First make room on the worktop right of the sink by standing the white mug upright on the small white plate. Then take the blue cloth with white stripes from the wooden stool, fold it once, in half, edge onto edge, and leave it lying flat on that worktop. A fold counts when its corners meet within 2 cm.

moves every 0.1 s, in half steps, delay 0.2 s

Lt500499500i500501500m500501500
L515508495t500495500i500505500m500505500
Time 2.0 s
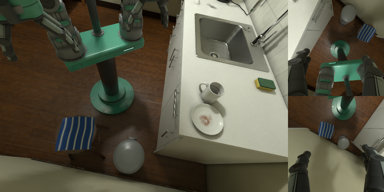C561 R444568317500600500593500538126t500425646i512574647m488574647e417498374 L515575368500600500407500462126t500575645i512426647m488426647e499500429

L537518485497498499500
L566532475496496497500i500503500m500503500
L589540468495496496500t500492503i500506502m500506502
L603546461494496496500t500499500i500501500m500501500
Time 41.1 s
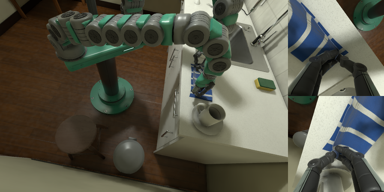C561 R589640334512599495594490533000t500497646i512505648m488505647e520571357 L600640385500600500444499583000t500507646i512497648m488498647e573544436

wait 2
Rt500514493m500488494 L503500501t500486493m500511495
Rt500504496i500496497m500497497 Lt500495496i500503497m500502497
Rt500485500i500513499m500513499 Lt500511499i500486499m500484500
Rt500475500i500520499m500524499 Lt500523500i500477499m500473500
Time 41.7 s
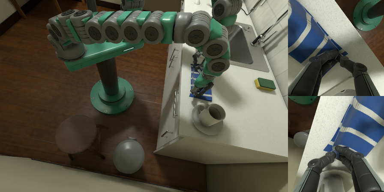C561 R588641334511599495594491533000t500497646i512505648m488505647e521570358 L599641385500600500444499583000t500508646i512497648m488498647e573544436

Rt500473500i500524499m500527500 Lt500525500i500477499m500473500
Rt500480500i500518500m500518500 Lt500517500i500481500m500481500
Rt500491500i500510500 Lt500507500
Rm500502500 Lm500497500
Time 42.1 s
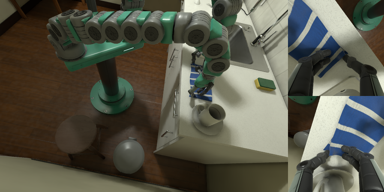C561 R588640334512599494594491533042t500470645i512529646m488530646e521570358 L600641386500600500444499583042t500531645i512473646m488471647e573544436

Ri500501500 Li500498500m500499500
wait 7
R499498498 L498498501
R492484497 L494484505
R484468495 L488468513
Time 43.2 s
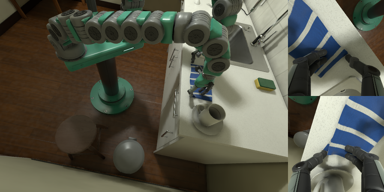C561 R588640334512599494594491533045t500468646i512530647m488531646e520570358 L599640386500600500444499583046t500532645i512469646m488470647e573544436

R478448493498500496500 L483448515
R476434492496500493500 L481434516
R476424492496500493500 L483424515
R478420493497500490500 L485422514
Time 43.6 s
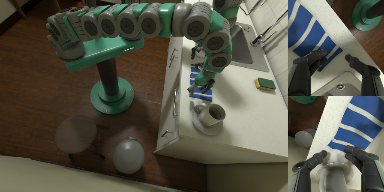C561 R585631332514599493594489533045t500468646i512530647m488531646e515560359 L596631388500600500444500583046t500532645i512469646m488470647e569538441

R481422494496500488500 L486422512
R482424496495500489500 L484426513e480466519
R485438497496500493500 L488438511500500500500e483474515
R487452497497500495500 L492452506
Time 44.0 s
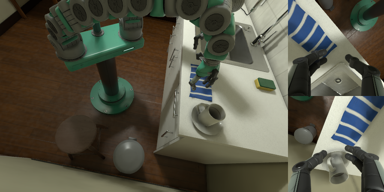C561 R581615331522597490593483534045t500468646i512530647m488531646e507547362 L593615391500600500444500583046t500532645i512469646m488470647e564530445

R492472497498500496500 L496474505
hold
L500500500
hold
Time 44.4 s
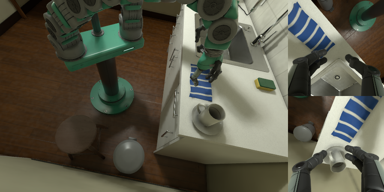C561 R579608331524596489592481534045t500468646i512530647m488531646e504542363 L592608392500600500444500583046t500532645i512469646m488470647e563527447

hold
hold
hold
hold
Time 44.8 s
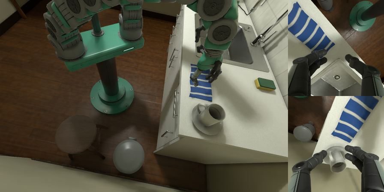C561 R579608331524596489592481534045t500468646i512530647m488531646e504542363 L592608392500600500444500583046t500532645i512469646m488470647e563527447

hold
hold
hold
hold
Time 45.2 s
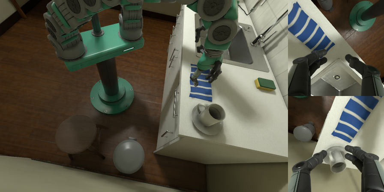C561 R579608331524596489592481534045t500468646i512530647m488531646e504542363 L592608392500600500444500583046t500532645i512469646m488470647e563527447

done
